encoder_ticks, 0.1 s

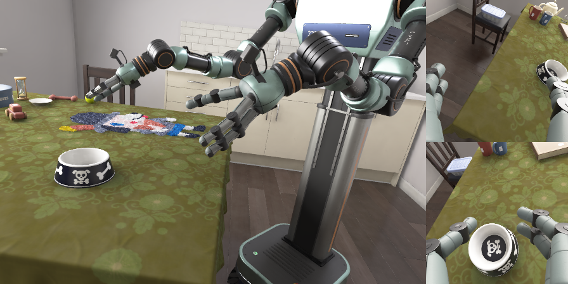R joints 35 5 64 -17 -47 130, 778 -353 234, 77 -30 -56, -47 -86 -20, 52, tips 0 -35 146, 12 34 147, -12 34 147. L joints 33 0 75 31 -58 68, 755 136 288, 73 -43 -52, -40 -90 19, 126, tips 0 75 145, 12 -74 147, -12 -74 147. Torso joints 793. Camera 1040 491 417, -63 -70 -34, -77 64 10
2449,2109,2772,1855,1518,3522,52,0,-35,146,12,34,147,-12,34,147,2425,2049,2905,2400,1390,2823,126,0,75,145,12,-74,147,-12,-74,147,793

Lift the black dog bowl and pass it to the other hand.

2449,2110,2781,1859,1510,3517,52,0,-35,146,12,34,147,-12,34,147,2427,2048,2911,2396,1384,2828,126,0,75,145,12,-74,147,-12,-74,147,769
